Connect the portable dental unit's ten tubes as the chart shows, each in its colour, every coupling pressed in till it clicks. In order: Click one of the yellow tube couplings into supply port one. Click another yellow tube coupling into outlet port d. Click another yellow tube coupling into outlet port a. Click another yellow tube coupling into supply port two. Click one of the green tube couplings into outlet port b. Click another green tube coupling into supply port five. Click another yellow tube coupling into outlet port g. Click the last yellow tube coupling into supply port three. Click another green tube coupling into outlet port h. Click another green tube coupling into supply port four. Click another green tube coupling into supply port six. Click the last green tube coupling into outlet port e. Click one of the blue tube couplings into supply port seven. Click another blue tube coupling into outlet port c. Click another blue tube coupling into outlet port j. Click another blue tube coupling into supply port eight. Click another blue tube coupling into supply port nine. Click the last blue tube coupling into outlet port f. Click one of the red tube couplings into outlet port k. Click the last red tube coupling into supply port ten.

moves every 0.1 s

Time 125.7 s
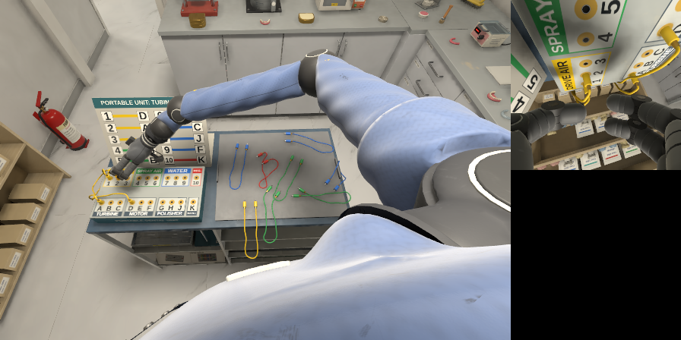C559 R372691370424560477506471404020t500478659i515521660m485521660e542604391 E475558

R545488487509493492500t500502498i500497499m500498499
R552491489511490491500t500506497i500495498m500495498e525464513
R557496489512489490500t500500499i500499500m500499500
R559499491511489489500t500503499i500497499m500497499
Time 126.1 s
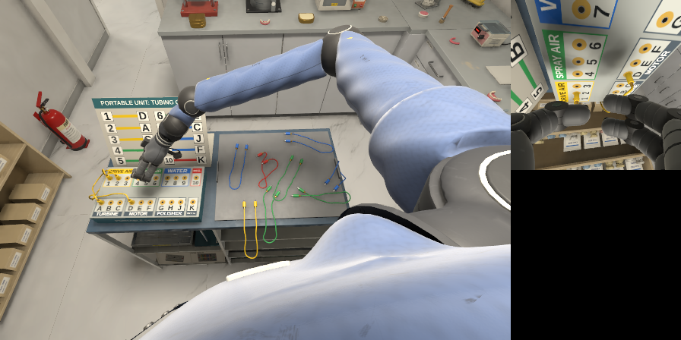C559 R394688365434572479516486402013t500482656i515517659m485518658e554591396 E475558

R560500491511488489500t500497503i500502502m500501502
R560499491510487489500t500498502i500502501e521468506
R560499491509487488500i500502501e519466506
R559499492509487488500e516470504
